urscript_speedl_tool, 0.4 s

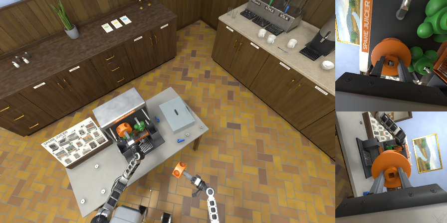R 49 1275 195, -81 0 58, 0 -100 0, 37. L -387 1188 476, -56 0 83, 0 100 0, 37. Base. Camera 1574, -5 87 49, 100 6 0

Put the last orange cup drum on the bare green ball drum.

speedl(in_tool([0.000, 0.000, 0.000, 0.00, 0.00, 0.00]), a=5) # right
rq_move(255) # right
speedl(in_tool([0.000, 0.000, 0.021, 0.00, 0.00, 0.00]), a=5) # left
rq_move(192) # left
set_base([0.000, 0.000, 0.000])
